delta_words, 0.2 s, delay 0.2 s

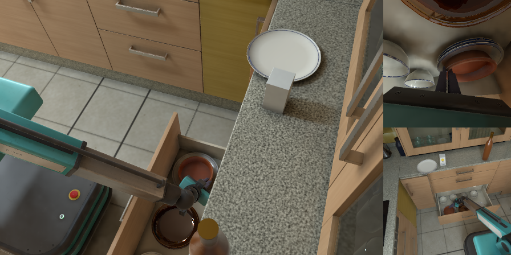R -14 1405 607, 31 76 58, -77 -16 62, 5. Camera 1457, -5 84 53, 100 6 0

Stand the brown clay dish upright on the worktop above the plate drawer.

R right 1 up 23 tipaway 0 close 5
